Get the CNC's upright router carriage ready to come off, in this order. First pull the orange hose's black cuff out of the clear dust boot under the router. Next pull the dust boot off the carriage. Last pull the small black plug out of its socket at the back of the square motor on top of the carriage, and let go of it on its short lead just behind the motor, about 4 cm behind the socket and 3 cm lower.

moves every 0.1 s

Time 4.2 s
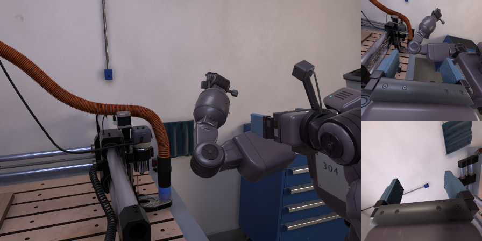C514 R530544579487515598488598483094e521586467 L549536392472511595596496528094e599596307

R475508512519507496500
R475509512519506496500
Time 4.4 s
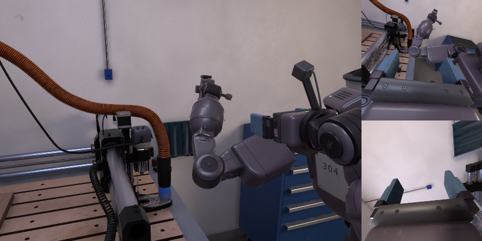C514 R525546582492502600490599497094e522597469 L549536392472511595596496528094e599596306

R475511512519505496500
R475513512520503495500
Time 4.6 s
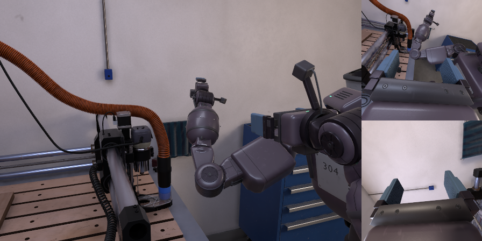C514 R520548584495489599493599511094e524607473 L549536392472511595596496528094e599596306

R475515512520502495500
R477517512520501495500
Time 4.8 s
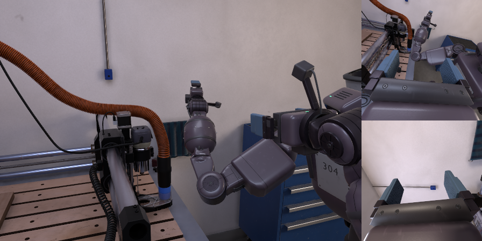C514 R515551587496475597497597525094e527617477 L549536392472511595596496528094e599596306

R478519511520499495500e518540519
R479520509520497495500
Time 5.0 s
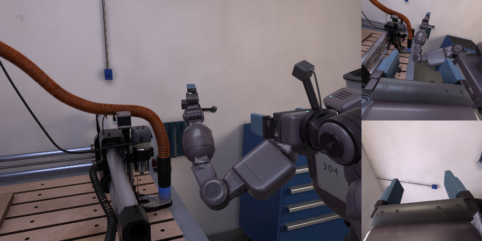C514 R511555589494462592500593538094e530625481 L549536392472511595596496528094e599596306

R481522507519495494500
R484523505518494493500
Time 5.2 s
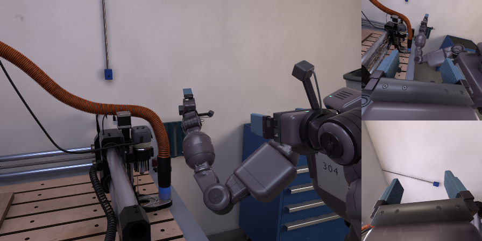C514 R508560590489451586503587550094e534633485 L549536392472511595596496528094e599596307

R486525503517493492500
R487526501517492491500e542549539
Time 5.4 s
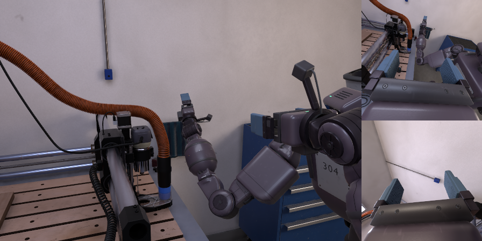C514 R505565591481442579505580560094e540641490 L549536392472511595596496528094e599596307

R490528498516491489500e549548542
R492527495514490489500
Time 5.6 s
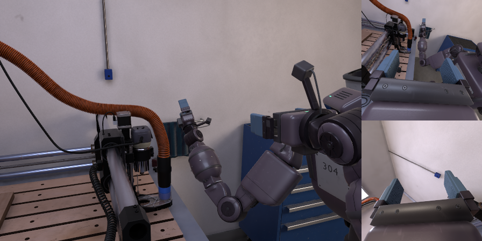C514 R503570590472435571507572569094e550651499 L549536392472511595596496528094e599596306

R494525492513490488500
R494525490513490487500
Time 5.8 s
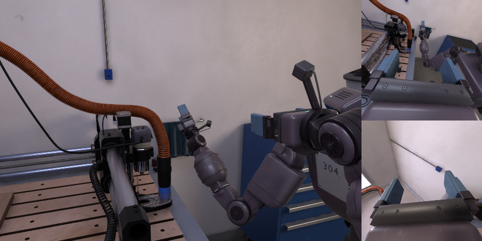C514 R502575589462432563507565575094e561658507 L549536392472511595596496528094e599596307

R495526489512490486500
R496526487511490486500
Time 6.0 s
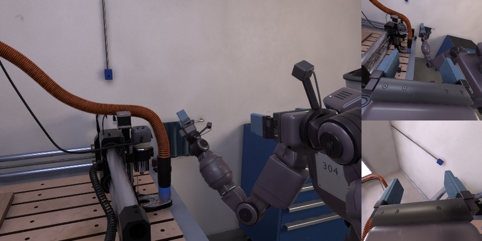C514 R501580587451432554508559581094e571663514 L549536392472511595596496528094e599596306

R497524485511490486500
R497524484511490485500
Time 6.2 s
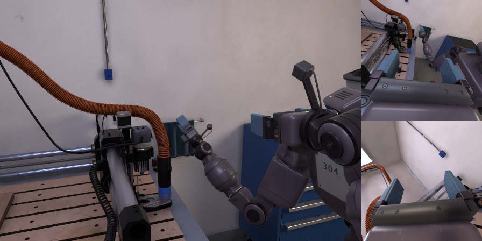C514 R501584584443433548508553584094e581666520 L549536392472511595596496528094e599596307

R498524484510491485500
R498523482510491485500
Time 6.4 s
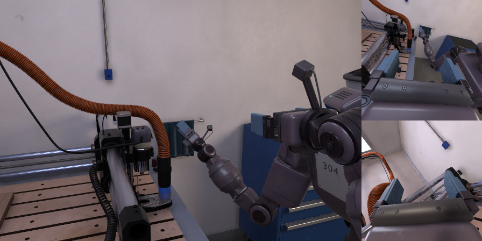C514 R500590580431438537507545589094e587668522 L549536392472511595596496528094e599596307

R498523482510490484500
R498523482509490484500e520504503
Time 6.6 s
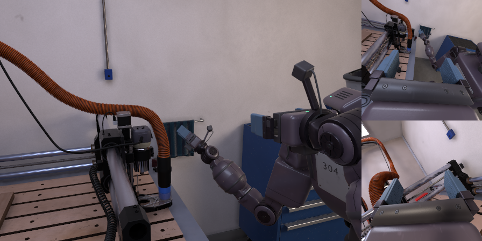C514 R500595577422444528506538592094e593669524 L549536392472511595596496528094e599596307

R498523481509491484500e518503502
R498522480509491484500
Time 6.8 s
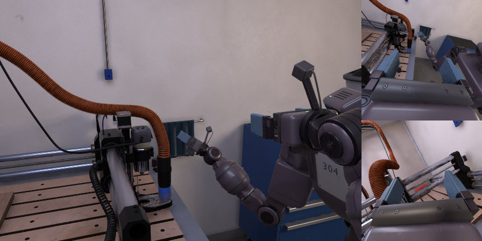C514 R499599572415451520504531595094e596670524 L548536392472511595596496528094e599596307

R499522481509491484500
R499522481509491484500
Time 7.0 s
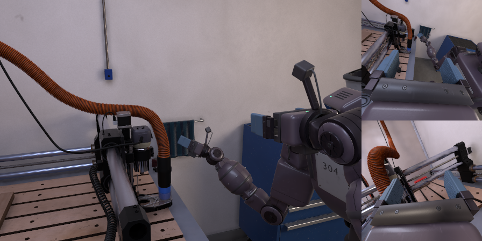C514 R499604569409460511501526597094e601670525 L549536392472511595596496528094e599596307

R499522479509491483500
R499522479508491483500
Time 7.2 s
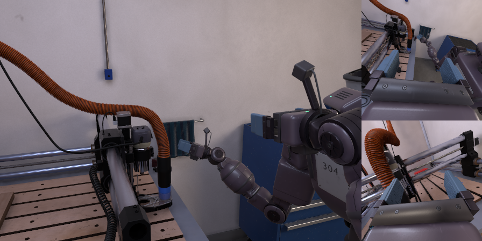C514 R499608564404471504498520598094e605669528 L549536392472511595596496528094e599596306

R499522479508491483500e513497512
R499522479508491483500e511496513
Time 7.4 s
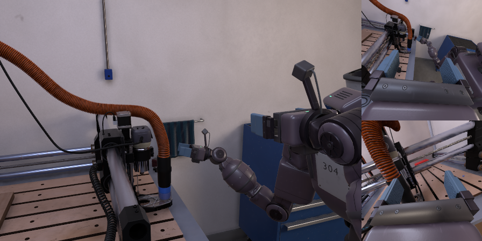C514 R499611561402479498495516599094e607669531 L549536392472511595596496528094e599596306

R499522478508491483500e509496514
R499522478508491483500e508495515
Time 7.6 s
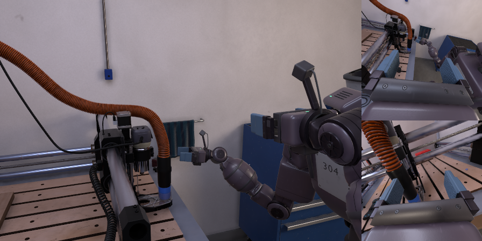C514 R499616557401491491490512599094e609668533 L549536392472511595596496528094e599596307

R499522477508491483500
R499522478508492483500
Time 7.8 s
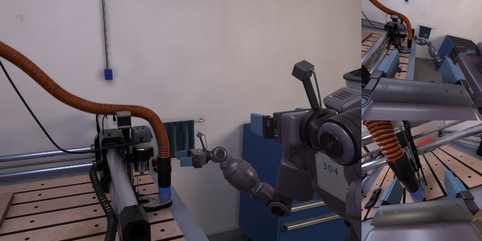C514 R498620552401504485485508599094e610667536 L549536392472511595596496528094e599596307

R500523477508492483500
R499523477508493482500
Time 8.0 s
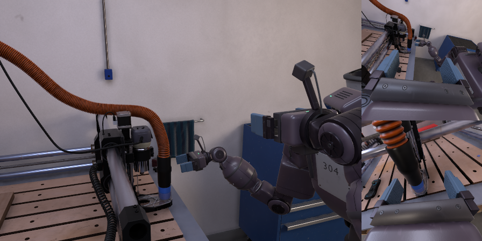C514 R498626546404520479479504598094e611666539 L549536392472511595596496528094e599596307

R499523477507493482500
R498523477507494482500e491495510
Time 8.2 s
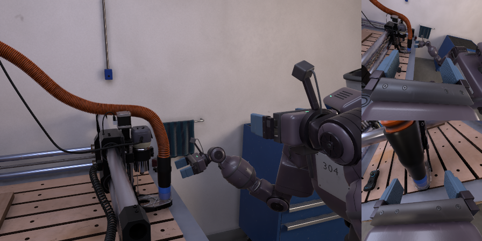C514 R498631542408533476475502597094e610664542 L549536392472511595596496528094e599596307

R499520480506495485500
R499514485505497489500
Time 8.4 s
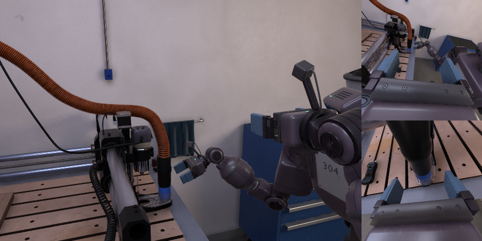C514 R498635538413542475473500596094e608664543 L549536392472511595596496528094e599596307

R500508492502498494500
hold
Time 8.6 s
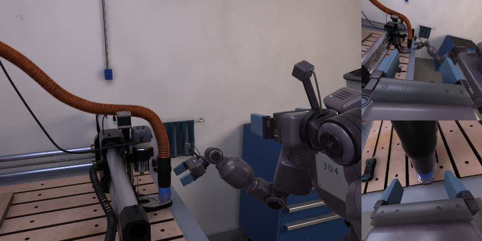C514 R498636537415546475472500596094e608663544 L549536392472511595596496528094e599596307

R499501500500500499500
hold
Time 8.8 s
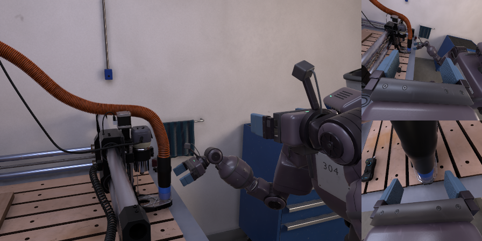C514 R498636537415546475472500596094e607663544 L549536392472511595596496528094e599596307

R500500500
R498499499500501502497
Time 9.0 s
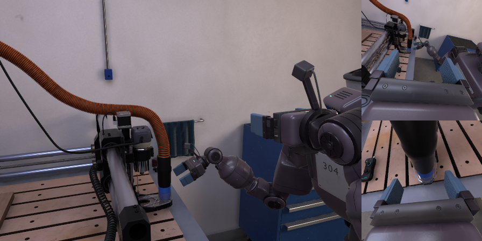C514 R497636537415546475472500596094e607663545 L549536392472511595596496528094e599596307

R491497499499503504500
R483495497498506507492
